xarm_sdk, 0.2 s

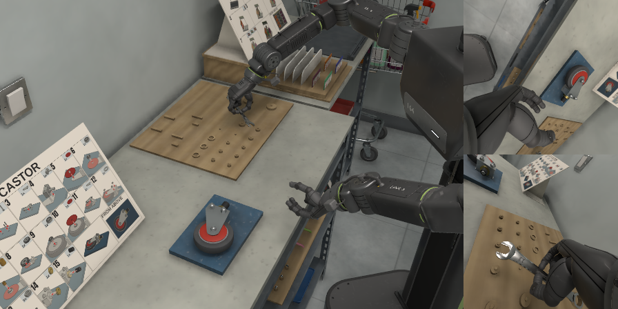R 484 -430 77, 0 0 -100, 98 19 0, 3, tips 15 27 90, 16 47 91, 5 38 53, -9 36 47, -18 35 42. L 471 65 161, 61 -79 0, 0 0 100, 40, tips 13 -13 104, 20 -65 105, 5 -65 105, -8 -33 56, -18 -33 50. Base. Camera 794 875 938, -17 -78 -61, -98 21 0
right.set_servo_cartesian([483.8, -429.9, 76.8, 180.0, -0.1, 101.1])
right.set_gripper_position(34)
right.move_thumb(14.8, 26.6, 90.1)
right.move_index(15.6, 46.8, 91.1)
right.move_middle(5.5, 38.1, 52.8)
right.move_ring(-8.6, 36.1, 46.9)
right.move_little(-18.1, 34.8, 42.5)
left.set_servo_cartesian([470.8, 65.0, 160.7, 90.0, -0.2, 37.4])
left.set_gripper_position(418)
left.move_thumb(12.5, -13.1, 104.2)
left.move_index(19.9, -65.3, 105.1)
left.move_middle(5.2, -65.4, 104.7)
left.move_ring(-8.1, -33.5, 55.7)
left.move_little(-18.1, -32.6, 50.2)
base.move(0.0, 0.0, 0.0)

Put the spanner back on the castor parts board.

right.set_servo_cartesian([473.4, -440.6, 76.7, 180.0, -0.2, 99.1])
right.set_gripper_position(0)
right.move_thumb(15.9, 34.5, 85.3)
right.move_index(16.5, 41.7, 88.7)
right.move_middle(5.5, 37.3, 53.4)
right.move_ring(-8.7, 36.3, 46.5)
right.move_little(-17.6, 34.0, 43.2)
left.set_servo_cartesian([471.1, 64.7, 160.6, 90.0, -0.2, 37.4])
left.move_thumb(12.6, -13.0, 104.2)
left.move_index(19.8, -65.4, 105.1)
left.move_middle(5.2, -65.5, 104.7)
left.move_ring(-8.1, -33.6, 55.0)
left.move_little(-18.0, -32.6, 49.9)
base.move(-2.9, -3.5, 1.4)
